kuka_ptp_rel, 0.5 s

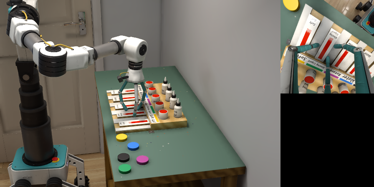R joints 78 67 -82 113 85 -90 -49, 512 -366 36, -6 -1 -100, -9 100 0, 54, tips 0 -38 200, 26 18 199, -25 17 198. Torso joints 326. Base. Camera 410 -1889 842, 8 90 -43, 100 -9 -1

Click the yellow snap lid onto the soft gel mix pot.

PTP_REL {A1 -0.88, A2 10.18, A3 2.25, A4 0.29, A5 0.89, A6 1.26, A7 -8.02}
GRIP(64.7)
SET_thumb({thumb_x 0.0, thumb_y 1.7, thumb_z 0.0})
SET_index({index_x 1.9, index_y 0.6, index_z 0.5})
SET_middle({middle_x -3.1, middle_y 0.4, middle_z 1.0})
